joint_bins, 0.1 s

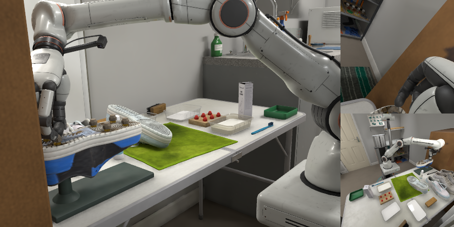R joints -40 43 53 9 109 -132, 454 536 860, -10 8 -99, -69 71 13, 5, tips 25 46 155, 26 81 157, 9 63 91, -14 60 81, -32 58 73. Torso joints 282. Base. Camera -164 844 1072, 66 -71 -24, -73 -68 -3

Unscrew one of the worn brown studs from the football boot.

128 113 151 143 97 154 19 128 128 128 128 130 128 128 128 131 128 127 130 128 127 130 128 128 128 128
